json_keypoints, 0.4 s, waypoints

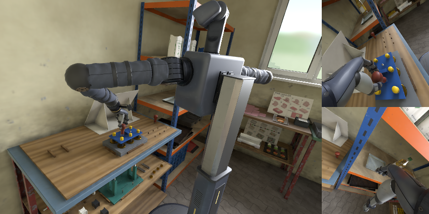R 391 -430 381, 0 0 -100, 100 5 0, 96, tips 15 -12 123, 21 106 124, 4 106 125, -13 107 122, -28 104 102. L 393 260 155, 1 0 -100, -55 83 0, 29, tips 16 -25 124, 24 -69 125, 6 -68 125, -10 -40 58, -21 -40 52. Base. Camera -451 680 632, 72 -61 -33, -61 -79 12
{"right": {"points": [390.1, -430.5, 500.7, 332.6, -433.1, 380.5, 448.5, -427.8, 380.9], "thumb": [15.0, -12.1, 123.1], "index": [21.1, 105.7, 124.2], "middle": [4.0, 106.3, 125.3], "ring": [-12.5, 106.7, 121.6], "little": [-28.1, 104.4, 102.2]}, "left": {"points": [392.2, 260.0, 275.1, 379.6, 280.3, 155.0, 406.6, 239.7, 155.2], "thumb": [15.7, -25.0, 124.2], "index": [24.0, -69.1, 125.5], "middle": [6.0, -68.5, 125.1], "ring": [-10.1, -40.3, 57.6], "little": [-21.4, -39.9, 52.2]}, "base": [0.0, 0.0, 0.000]}

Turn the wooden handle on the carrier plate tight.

{"right": {"points": [390.4, -430.7, 500.8, 332.9, -433.3, 380.6, 448.8, -427.9, 381.1], "thumb": [14.9, -12.0, 123.1]}, "left": {"points": [392.1, 260.1, 274.7, 391.0, 277.3, 154.8, 394.2, 243.7, 154.7], "thumb": [15.7, -38.0, 121.2], "index": [23.1, -61.9, 123.5], "middle": [6.0, -63.6, 123.3], "ring": [-10.1, -41.5, 56.4], "little": [-21.4, -41.1, 51.0]}}
